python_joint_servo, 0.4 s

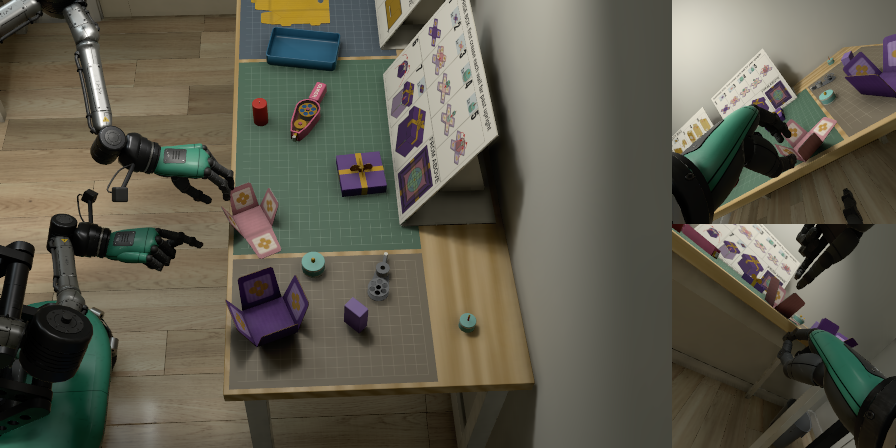R joints 76 10 -115 104 -10 -103 116, 464 53 738, 58 -5 -81, 81 -8 58, 0, tips 33 78 95, 29 110 122, 5 40 64, -10 38 59, -22 38 55. L joints 116 45 -119 124 20 -69 104, 561 98 884, 42 -2 -91, -91 1 -42, 26, tips 15 -27 125, 23 -68 125, 6 -68 125, -10 -40 66, -22 -39 60. Torso joints 184. Base. Camera 719 -888 2154, 4 58 -81, 100 -6 1
right.servo_j([1.326, 0.167, -2.007, 1.817, -0.170, -1.804, 2.021])
right.gripper.move(0.000)
right.move_thumb(0.033, 0.078, 0.095)
right.move_index(0.029, 0.110, 0.122)
right.move_middle(0.005, 0.040, 0.064)
right.move_ring(-0.010, 0.038, 0.059)
right.move_little(-0.022, 0.038, 0.055)
left.servo_j([2.021, 0.781, -2.080, 2.172, 0.357, -1.197, 1.818])
left.gripper.move(0.026)
left.move_thumb(0.015, -0.027, 0.125)
left.move_index(0.023, -0.068, 0.125)
left.move_middle(0.006, -0.068, 0.125)
left.move_ring(-0.010, -0.040, 0.066)
left.move_little(-0.022, -0.039, 0.060)
torso.move(0.184)
base.move(0.000, 0.000, 0.000)

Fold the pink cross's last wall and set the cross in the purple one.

right.servo_j([1.327, 0.167, -2.006, 1.819, -0.168, -1.803, 2.019])
right.move_index(0.029, 0.109, 0.122)
right.move_middle(0.005, 0.040, 0.063)
left.servo_j([1.920, 0.455, -1.981, 1.974, 0.541, -1.643, 2.033])
left.move_ring(-0.010, -0.040, 0.065)
left.move_little(-0.021, -0.039, 0.059)
